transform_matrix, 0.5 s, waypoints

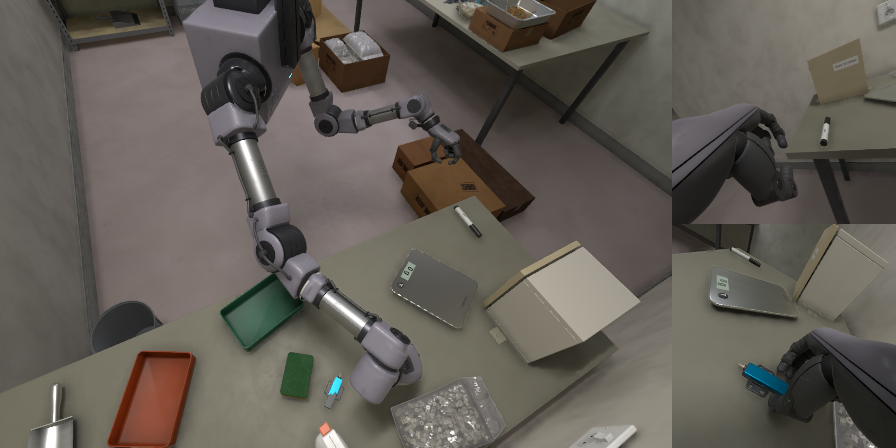R 533 -570 22, -7 12 -99, 85 52 0, 33, tips 15 23 124, 23 71 125, 5 71 126, -11 40 66, -27 38 60. L 623 102 87, 27 -41 -87, -87 27 -40, 11, tips 16 -28 109, 22 -65 110, 5 -43 75, -11 -40 66, -27 -38 60. Base. Camera 379 -795 871, -7 57 -82, 97 22 7
right matrix: -0.517 0.853 -0.074 0.533 0.844 0.522 0.122 -0.570 0.143 0.001 -0.990 0.022; gripper: 0.033; thumb: 0.015 0.023 0.124; index: 0.023 0.071 0.125; middle: 0.005 0.071 0.126; ring: -0.011 0.040 0.066; little: -0.027 0.038 0.060
left matrix: -0.403 -0.875 0.270 0.623 -0.869 0.273 -0.412 0.102 0.287 -0.401 -0.870 0.087; gripper: 0.011; thumb: 0.016 -0.028 0.109; index: 0.022 -0.065 0.110; middle: 0.005 -0.043 0.075; ring: -0.011 -0.040 0.066; little: -0.027 -0.038 0.060
base: 0.000 0.000 0.000

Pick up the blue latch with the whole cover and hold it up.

right matrix: -0.515 0.854 -0.072 0.534 0.846 0.521 0.115 -0.570 0.136 -0.002 -0.991 0.013; gripper: 0.030; thumb: 0.015 0.025 0.124; index: 0.023 0.069 0.125; middle: 0.005 0.068 0.125
left matrix: -0.406 -0.872 0.275 0.623 -0.867 0.272 -0.416 0.102 0.288 -0.407 -0.867 0.086; gripper: 0.010; index: 0.022 -0.064 0.110; middle: 0.005 -0.044 0.074
